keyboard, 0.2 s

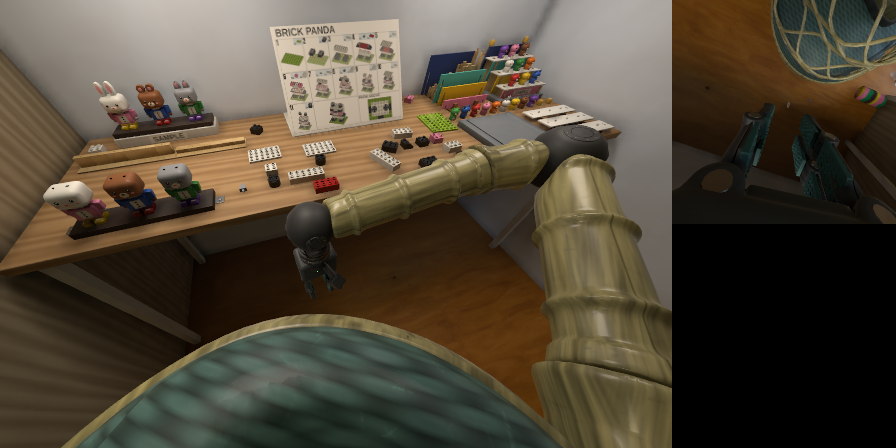R -43 535 251, 1 100 0, -92 1 -40, 36. Base. Head 15 50. Camera 1156, 0 77 64, 100 0 0

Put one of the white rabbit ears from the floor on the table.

> d3 f58 q1
